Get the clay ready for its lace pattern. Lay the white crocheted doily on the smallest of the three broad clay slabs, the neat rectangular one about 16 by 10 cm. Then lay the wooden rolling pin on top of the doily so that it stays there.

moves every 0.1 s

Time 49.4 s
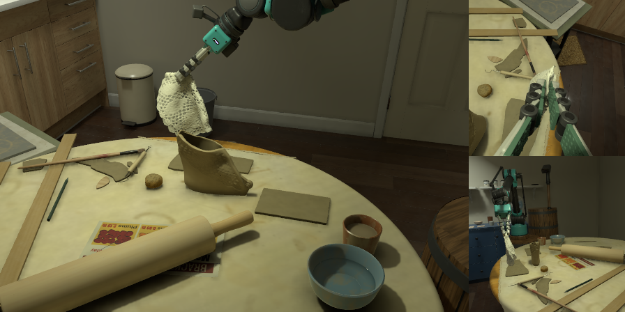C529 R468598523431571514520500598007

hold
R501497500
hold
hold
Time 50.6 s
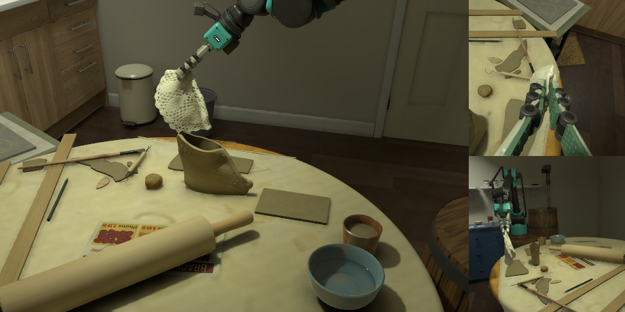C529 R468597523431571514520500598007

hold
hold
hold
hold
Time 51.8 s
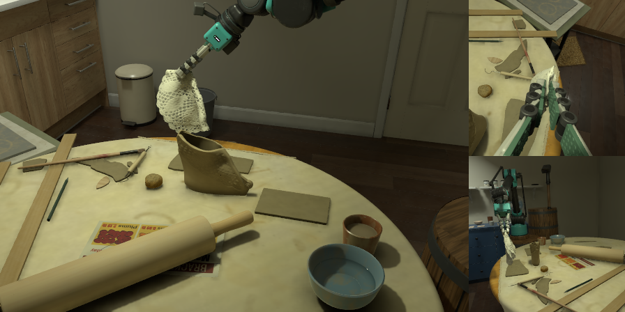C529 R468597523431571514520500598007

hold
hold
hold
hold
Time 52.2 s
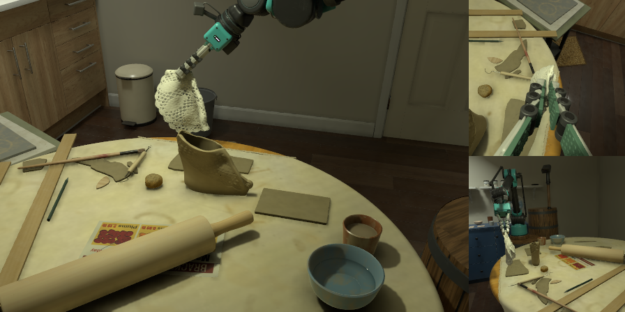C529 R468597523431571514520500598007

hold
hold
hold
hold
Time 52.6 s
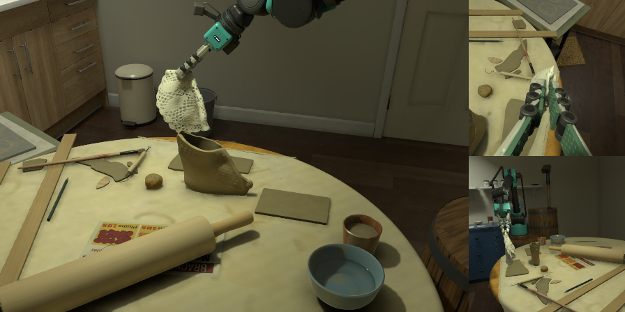C529 R468597523431571514520500598007

hold
hold
hold
hold
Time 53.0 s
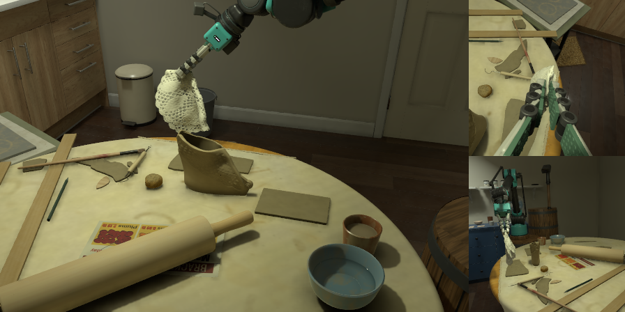C529 R468597523431571514520500598007

hold
hold
hold
hold
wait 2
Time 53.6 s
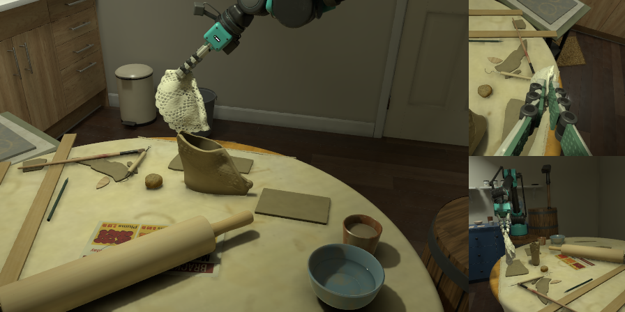C529 R468597523431571514520500598007

hold
R516498491500499500500
R531499482500497500500
R541498476500496500500
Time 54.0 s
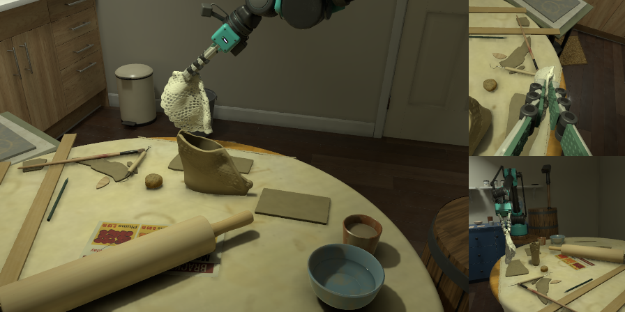C529 R475597519430571513518500598007

R544499474500496499500
R545499471499496499500
R544499470499496499500
R543499468500496499500
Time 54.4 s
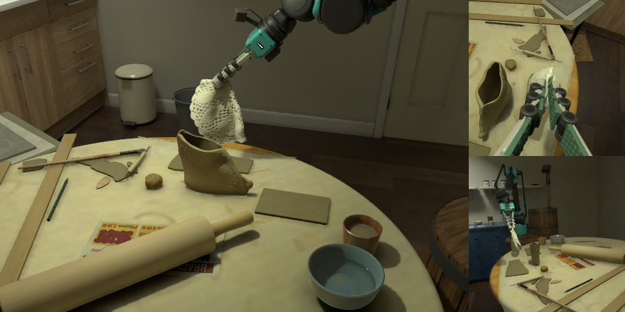C529 R492597508430571509513500599007

R542499466500495499500
R540500464500495499500
R537500462500495499500
R535499460499495499500
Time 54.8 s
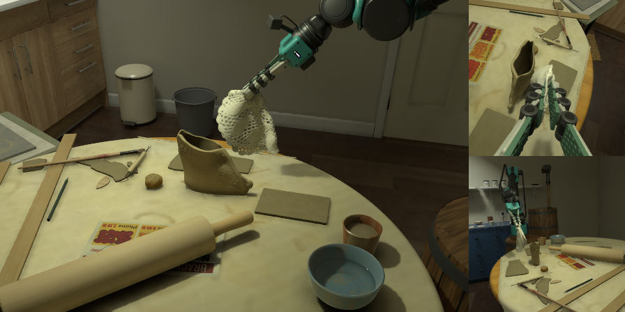C529 R511598490430572504505499600007

R533499458499495499500
R529500455500495499500
R525500454500496499500
R521500452500496499500
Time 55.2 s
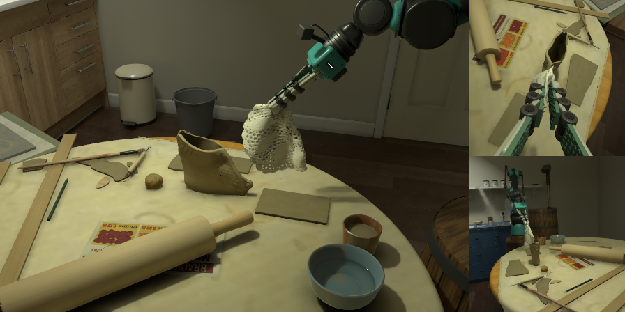C529 R524598471431572500499499600007

R518500450499495499500
R516499449499495500500
R516500450500495500500
R515502453500495499500
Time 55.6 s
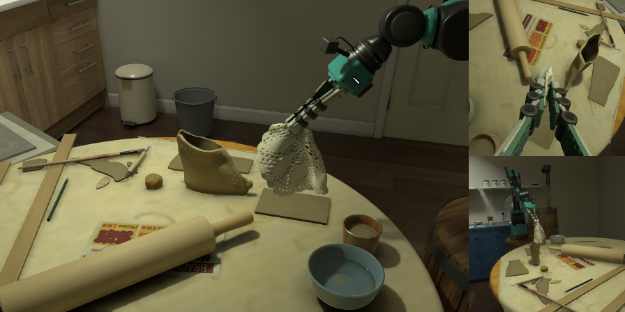C529 R531599448432573495492499600007

R513506459499496499500
R508517476499497500500
R503527495
R498529510
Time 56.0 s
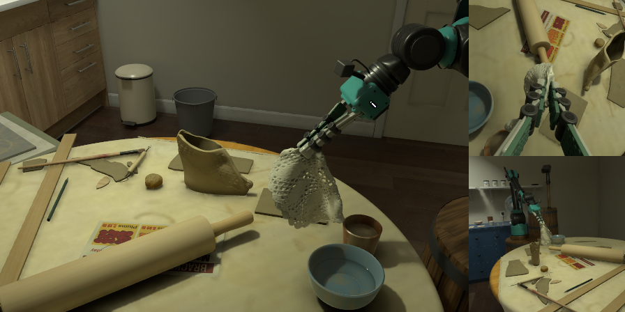C529 R535606437432573493489499599007

R497527520
R497525525
R497523527
R497523527
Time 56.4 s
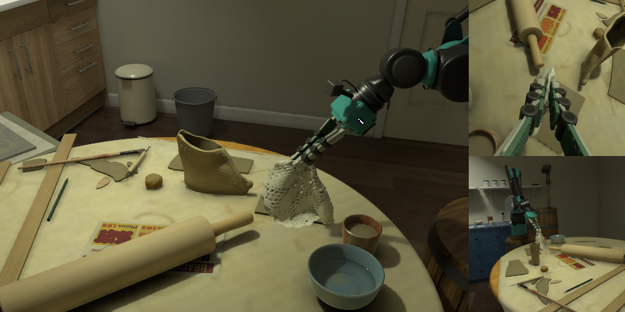C529 R534618448432573492488500599007

R497523526
R497522525
R497522525
R497522525
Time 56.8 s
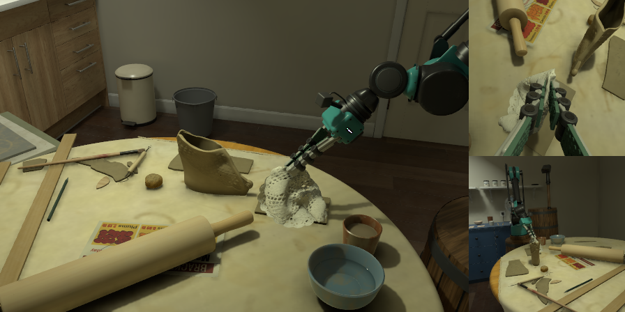C529 R532628458432573492488500599007

R497522524
R498521522500500499500
R498520521
R498519520
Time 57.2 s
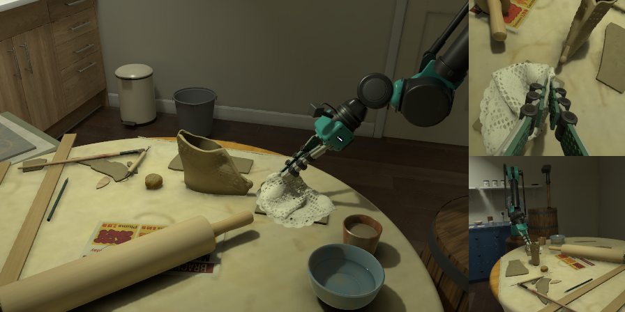C529 R531638468432573491488500599007

R498519519
R498517517
R499514513
R500508507
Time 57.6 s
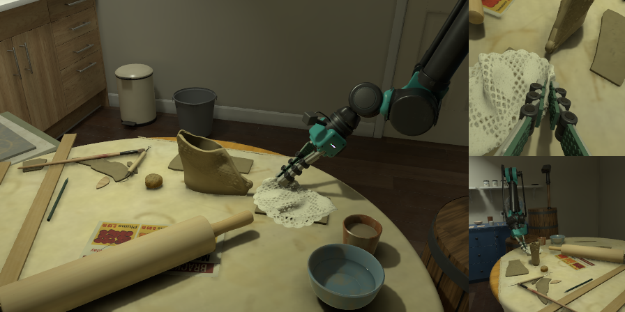C529 R530647477432573491488500599007

hold
hold
R501498500
R501498500500500500540
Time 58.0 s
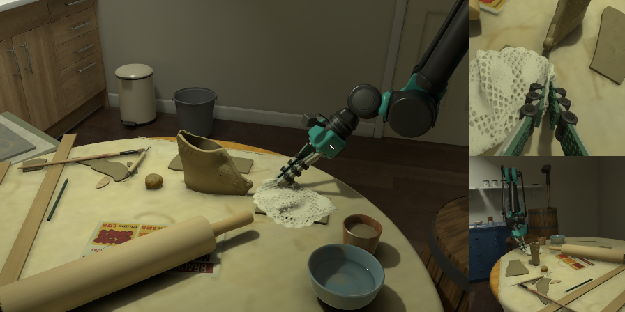C529 R530648478432573492488500599007

R500498500500500500540
R500495500500500500540
R501485499500500500540
R500474499500500500540
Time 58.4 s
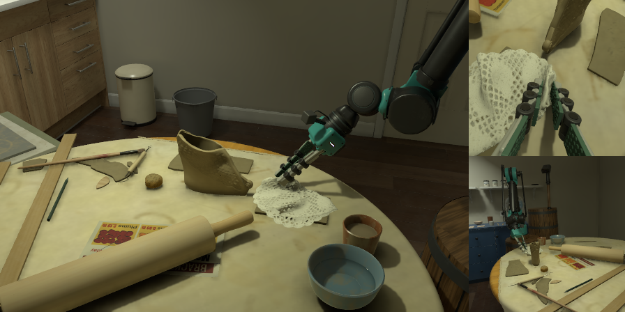C529 R530645478433573492488500599019

R497466496500499500540
R493463490500498501540
R484468478500497501540
R474477468500495501540
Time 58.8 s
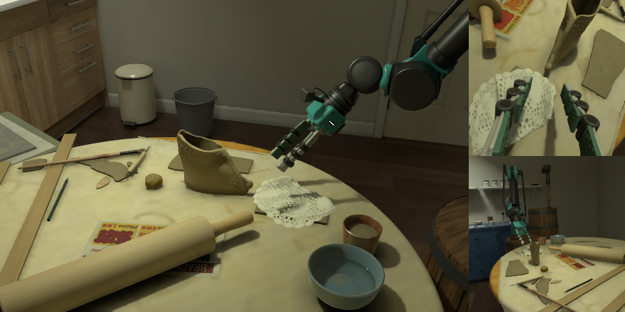C529 R526631473433574490485500599050

R469484462500494502540
R468488461500493502540
R467490460500493501540
R466491460500493501530
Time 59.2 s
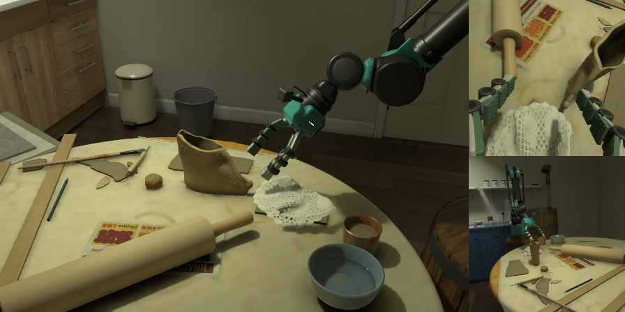C529 R514626459434573484477500597093

R466492461499493502500
R465493461499493502500
R464495462499493501500
R464497463499493501500
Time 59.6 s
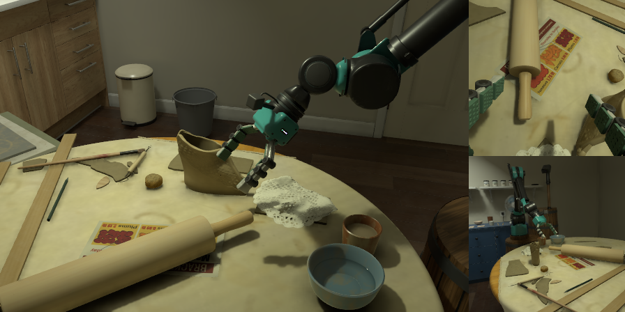C529 R498623441435573478467500594116

R463498464499493501500
R462499464499493501500
R462501465499493502500
R461502466499493502500
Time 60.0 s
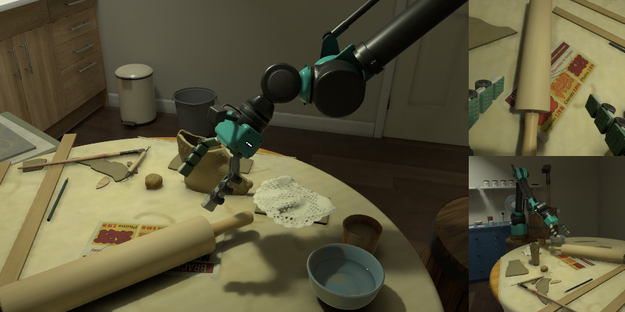C529 R478623424438572470457500590116

R461503466499493501500
R462504467499494501500
R466508471500495501500
R472513476500496501500
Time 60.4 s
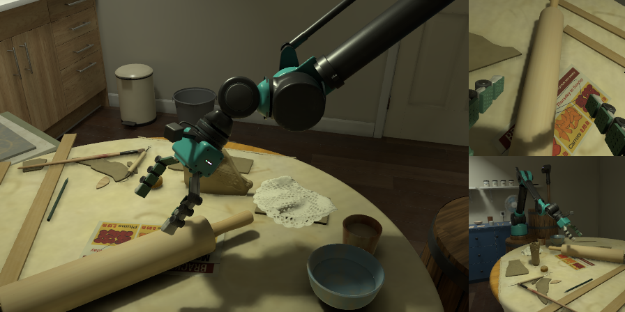C529 R463625411440572464449500586116

R481516484499497501500
R489515491
R496509497
R500502499
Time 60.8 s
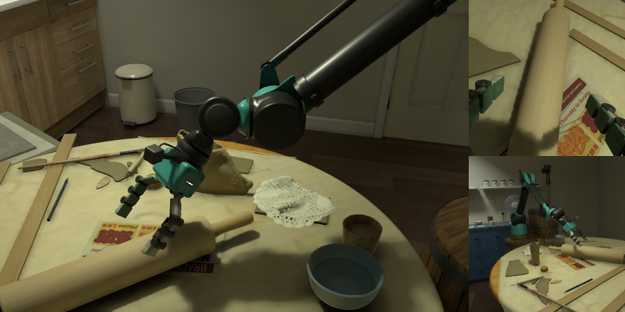C529 R455632405441571462446500584116

hold
hold
R497511498
R494524496
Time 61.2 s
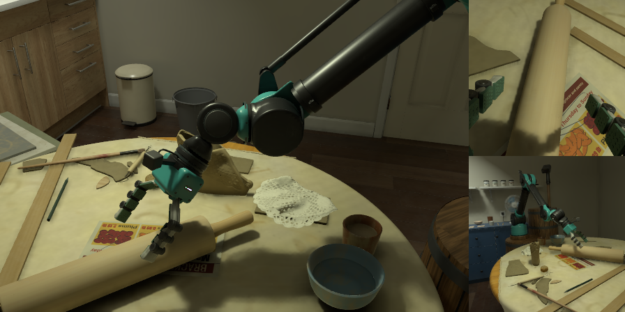C529 R454637405441571462446500584116

R494529495
R495527496
R496522497
R497515498
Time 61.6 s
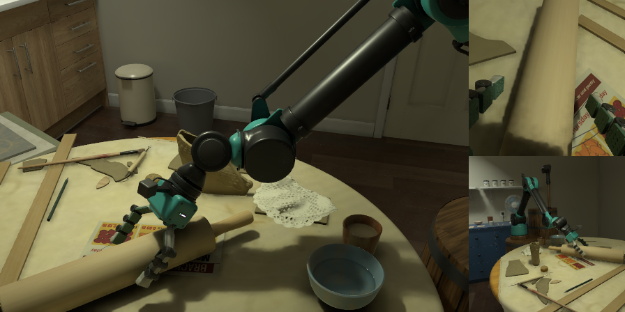C529 R451648403441571462446500584116

R499507499
hold
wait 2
R501498500500500500460
R501498500500500500460
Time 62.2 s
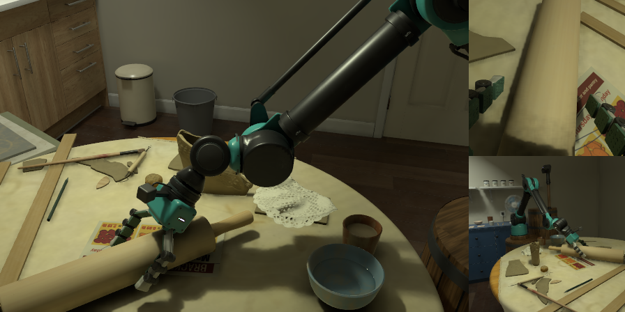C529 R451650403441571462446500584116

R501498500500500500460
R501498500500500500460
R501498500500500500460
R501498500500500500467
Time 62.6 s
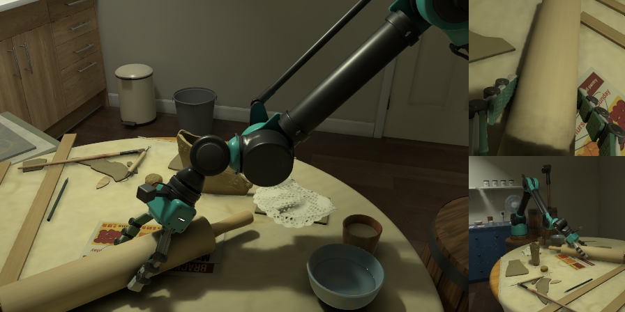C529 R451650403441571462446501584079

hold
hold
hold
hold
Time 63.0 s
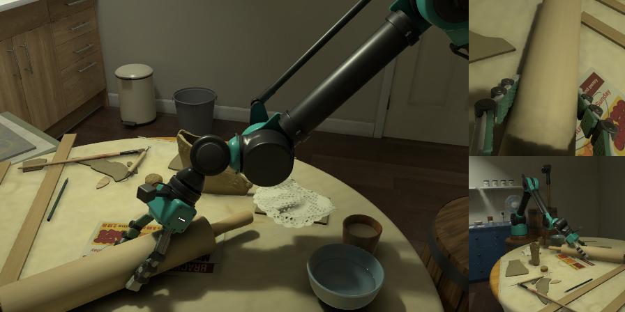C529 R451649403441571462446501584075

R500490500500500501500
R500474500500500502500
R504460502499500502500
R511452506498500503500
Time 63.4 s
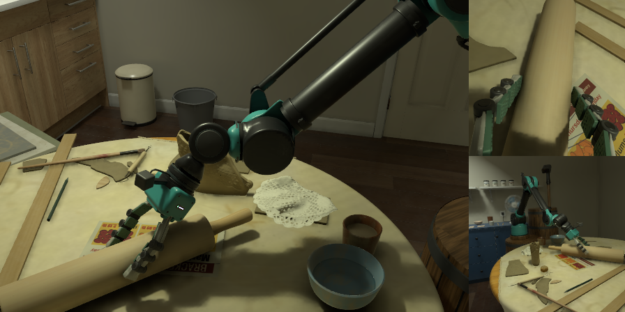C529 R451640403440571462446500584076

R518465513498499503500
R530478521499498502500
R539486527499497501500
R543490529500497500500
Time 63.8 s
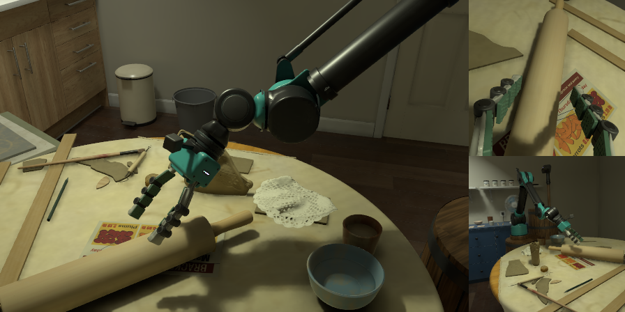C529 R464629412439568459444500583076

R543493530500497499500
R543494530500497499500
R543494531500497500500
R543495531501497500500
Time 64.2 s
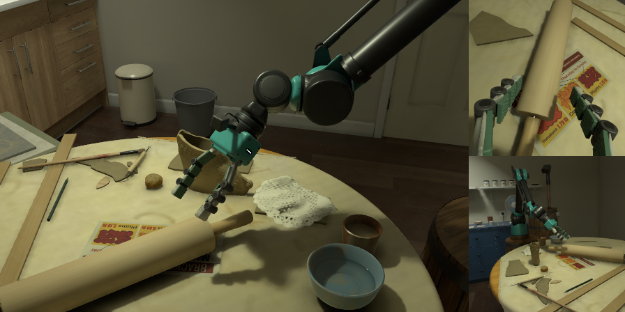C529 R480627423441568456441500581075

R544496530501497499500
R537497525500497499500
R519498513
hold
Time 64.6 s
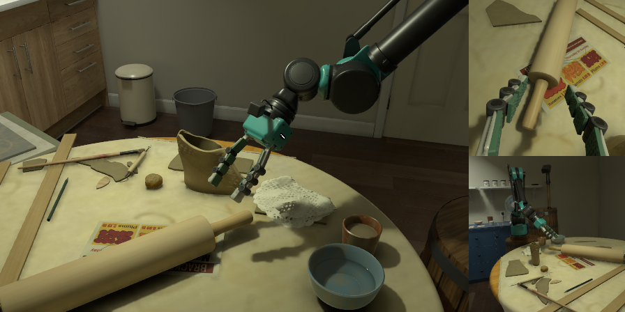C529 R497625435443568454437500578060

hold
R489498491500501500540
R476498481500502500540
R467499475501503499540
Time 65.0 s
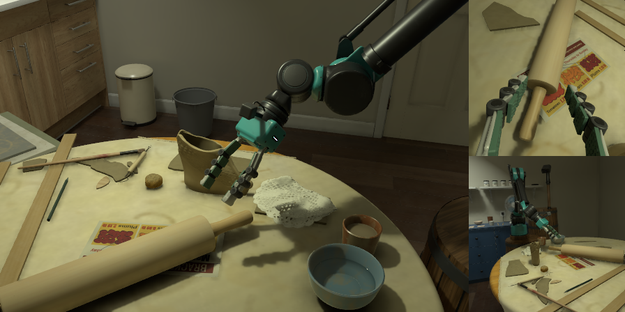C529 R491625431443568455439500579060

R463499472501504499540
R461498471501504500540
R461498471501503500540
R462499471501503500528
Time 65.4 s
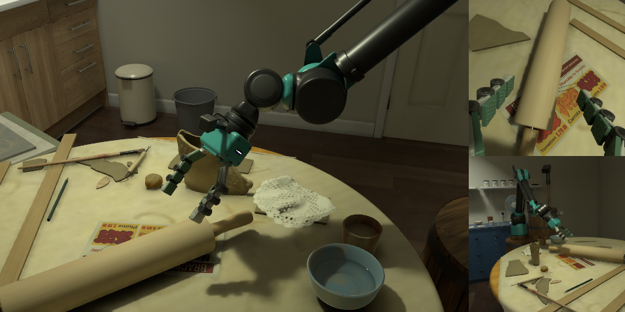C529 R474625418441570459443500582100

R463501472500504500500
R467506476500503500500
R472511480
R479512486
